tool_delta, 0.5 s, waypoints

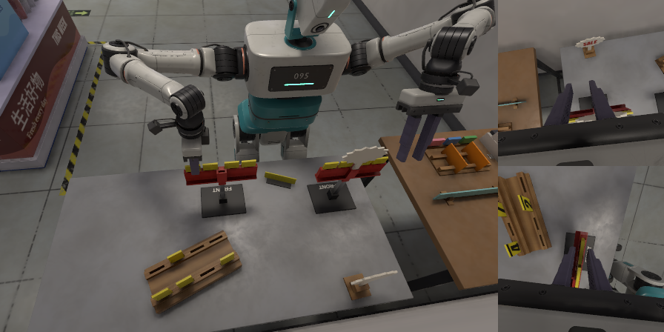R -127 659 432, -5 100 -1, -14 0 99, 24. L 443 501 385, 6 91 -42, -99 0 -14, 35. Base. Camera 1676, 5 83 56, 100 -6 0

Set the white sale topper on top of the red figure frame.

R502497471500500500540 L500500500 B500500500
